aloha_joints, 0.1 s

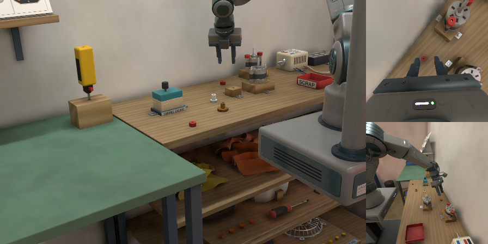R joints 34 43 58 103 -70 59 -83, 625 4 895, 31 -27 -91, -65 -76 0, 38. Torso joints 440. Camera -677 889 1252, 83 -44 -35, -48 -87 -4
[0.591, 0.746, 1.020, 1.804, -1.230, 1.029, -1.454, 0.34, 0.440]

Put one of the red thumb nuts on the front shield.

[0.525, 0.825, 0.949, 1.787, -1.325, 0.988, -1.389, 0.34, 0.441]
